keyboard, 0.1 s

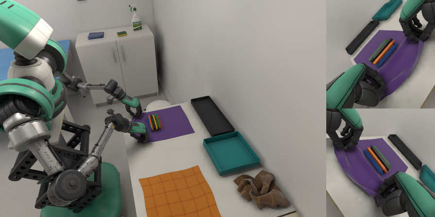R -167 788 742, 0 100 0, 83 0 56, 0, tips 16 46 120, 21 59 125, 4 57 123, -12 56 122, -28 58 109. L -209 788 922, 1 100 0, -99 1 10, 0, tips 17 -47 120, 22 -59 125, 4 -55 123, -12 -55 122, -28 -57 109. Base. Camera 802, -3 63 78, 100 5 0

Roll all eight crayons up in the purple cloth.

R> index 0 -1 0 middle 0 -1 0 ring 0 -2 0 little 0 -2 0 L> d1 w1
